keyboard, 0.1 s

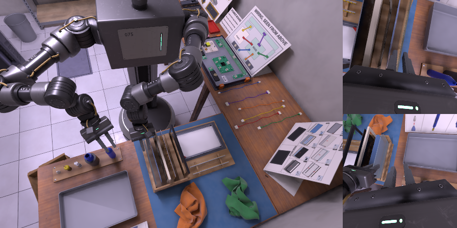R -194 733 224, 42 76 -49, -76 0 -65, 22. L -54 847 260, 17 85 -50, -95 0 -32, 15. Base. Camera 977, 7 88 47, 100 -8 0

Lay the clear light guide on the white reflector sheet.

L> x15
